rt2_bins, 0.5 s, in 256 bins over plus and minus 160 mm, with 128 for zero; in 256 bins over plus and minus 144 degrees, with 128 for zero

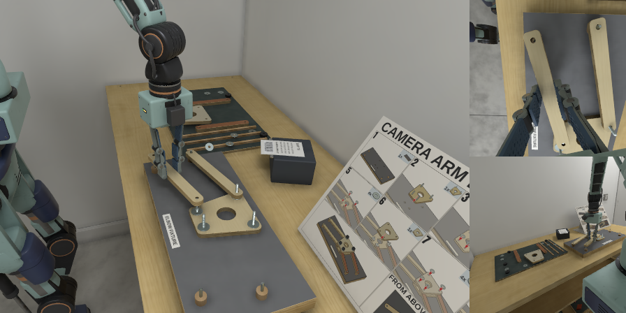R 414 -242 95, -1 0 -100, 96 29 -1, 24. Base. Camera 302 -897 541, 33 78 -53, 93 -36 5

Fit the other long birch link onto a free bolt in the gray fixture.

0 128 128 111 128 128 128 227 128 128 128
